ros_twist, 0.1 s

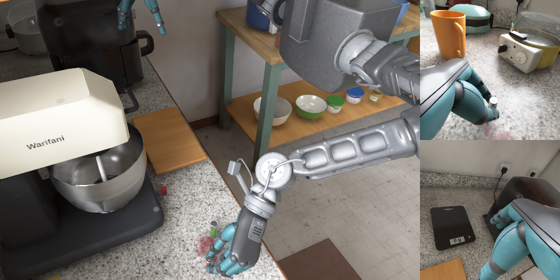R 575 -53 303, 10 13 -99, 72 -69 -2, 96, tips 15 -12 123, 21 106 124, 4 106 125, -13 107 122. L 619 474 38, 59 -23 -78, -36 -93 0, 2, tips 15 -35 125, 15 -61 125, 6 -44 74, -10 -40 66. Camera 756 766 669, -30 -67 -68, -91 41 0

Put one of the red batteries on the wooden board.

right_twist: {linear: {x: 0.000, y: 0.000, z: 0.000}, angular: {x: 0.00, y: 0.00, z: 0.00}}
right_gripper: {position: 0.096}
right_thumb: {thumb_x: 0.000, thumb_y: 0.000, thumb_z: 0.000}
right_index: {index_x: 0.000, index_y: 0.000, index_z: 0.000}
right_middle: {middle_x: 0.000, middle_y: 0.000, middle_z: 0.000}
right_ring: {ring_x: 0.000, ring_y: 0.000, ring_z: 0.000}
left_twist: {linear: {x: 0.000, y: 0.000, z: 0.000}, angular: {x: 0.00, y: 0.00, z: 0.00}}
left_gripper: {position: 0.000}
left_thumb: {thumb_x: 0.000, thumb_y: -0.012, thumb_z: -0.004}
left_index: {index_x: -0.002, index_y: 0.014, index_z: -0.006}
left_middle: {middle_x: 0.000, middle_y: 0.000, middle_z: 0.000}
left_ring: {ring_x: 0.000, ring_y: 0.000, ring_z: 0.000}
